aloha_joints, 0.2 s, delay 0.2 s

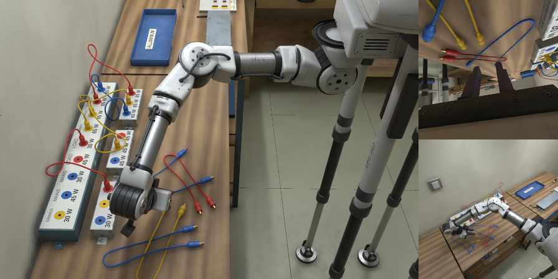R joints -8 102 -120 73 109 -112 -2, 680 238 912, -15 -70 -70, 97 -24 3, 29. Torso joints 661. Base. Camera 516 976 1804, 3 -73 -69, -100 -4 -1
[-0.146, 1.786, -2.092, 1.277, 1.899, -1.951, -0.033, 0.26, 0.661, 0.000, 0.000, 0.000]

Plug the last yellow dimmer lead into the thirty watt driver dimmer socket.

[-0.212, 1.706, -2.123, 1.182, 1.879, -1.949, -0.067, 0.26, 0.662, 0.000, 0.000, 0.000]
